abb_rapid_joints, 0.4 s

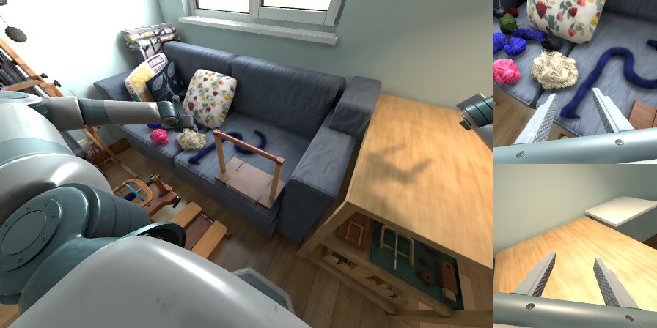R joints 74 32 -59 75 11 -74 -97, 933 -376 985, 82 -41 -39, -54 -78 -31, 70. L joints 104 87 -126 106 44 -51 -105, 568 677 758, 53 34 -78, 55 -83 1, 65. Torso joints 577. Base. Head 32 49. Camera 121 43 1299, 56 34 -75, 52 -85 0
T_ROB_R: MoveAbsJ [73.5,31.8,-58.9,75.4,11.1,-73.9,-97.1], vmax, fine, tool0;
T_ROB_R: g_MoveTo 70.4;
T_ROB_L: MoveAbsJ [104.0,86.7,-125.8,106.2,43.7,-51.0,-104.5], vmax, fine, tool0;
T_ROB_L: g_MoveTo 65.0;
Set_torso [576.9];
Set_base [0.0,0.0,0.0];
Set_head [31.5,48.7];

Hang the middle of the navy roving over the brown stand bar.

T_ROB_R: MoveAbsJ [73.7,31.8,-58.9,75.4,11.2,-74.0,-97.2], vmax, fine, tool0;
T_ROB_L: MoveAbsJ [94.4,84.4,-125.2,89.2,51.1,-27.8,-122.0], vmax, fine, tool0;
Set_torso [575.2];
Set_head [31.4,48.7];
